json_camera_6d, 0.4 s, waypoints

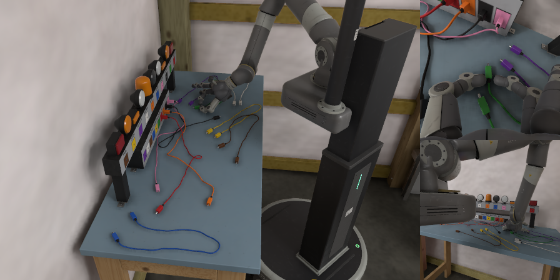R -48 -164 1752, -77 54 34, -18 -70 69, 14, tips 0 -20 158, 30 124 157, 0 18 160, -30 125 157. Base. Camera 1778, 0 -80 -60
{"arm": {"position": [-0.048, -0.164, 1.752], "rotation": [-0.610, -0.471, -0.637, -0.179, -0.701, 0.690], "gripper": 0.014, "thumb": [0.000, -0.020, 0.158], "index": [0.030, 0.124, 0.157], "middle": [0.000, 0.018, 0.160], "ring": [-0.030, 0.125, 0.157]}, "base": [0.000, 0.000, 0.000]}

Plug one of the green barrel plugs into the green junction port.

{"arm": {"position": [-0.048, -0.164, 1.752], "rotation": [-0.610, -0.471, -0.638, -0.179, -0.702, 0.689], "gripper": 0.003, "thumb": [0.000, -0.015, 0.158], "index": [0.030, 0.124, 0.157], "middle": [0.000, 0.010, 0.160], "ring": [-0.030, 0.125, 0.156]}, "base": [0.000, 0.000, 0.000]}
